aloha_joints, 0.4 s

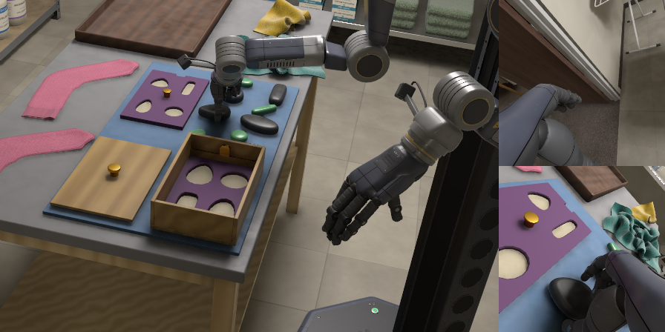R joints 40 6 -22 78 -35 -85 94, 347 -430 31, 0 0 -100, -33 -94 0, 41, tips 15 8 124, 15 85 126, 6 44 74, -10 41 64, -22 40 58. L joints 96 40 -77 123 43 -86 6, 397 333 284, 0 0 -100, -100 0 0, 96, tips 15 12 123, 21 -106 124, 4 -106 125, -13 -107 122, -28 -104 102. Torso joints 732. Base. Camera 961 1121 1025, -34 -75 -57, -93 36 8
[1.674, 0.692, -1.335, 2.144, 0.752, -1.504, 0.112, 1.00, 0.015, 0.012, 0.123, 0.021, -0.106, 0.124, 0.004, -0.106, 0.125, -0.013, -0.107, 0.122, -0.028, -0.104, 0.102, 0.695, 0.099, -0.377, 1.366, -0.613, -1.486, 1.647, 0.43, 0.015, 0.008, 0.124, 0.015, 0.085, 0.126, 0.006, 0.044, 0.074, -0.010, 0.041, 0.064, -0.022, 0.040, 0.058, 0.732, 0.000, 0.000, 0.000]

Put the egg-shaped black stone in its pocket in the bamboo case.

[1.675, 0.692, -1.335, 2.144, 0.753, -1.504, 0.111, 1.00, 0.015, 0.012, 0.123, 0.021, -0.106, 0.124, 0.004, -0.106, 0.125, -0.013, -0.107, 0.122, -0.028, -0.104, 0.102, 0.701, 0.084, -0.375, 1.403, -0.620, -1.480, 1.600, 0.43, 0.015, 0.008, 0.124, 0.015, 0.085, 0.126, 0.006, 0.044, 0.073, -0.010, 0.040, 0.066, -0.021, 0.039, 0.059, 0.732, 0.000, 0.000, 0.000]
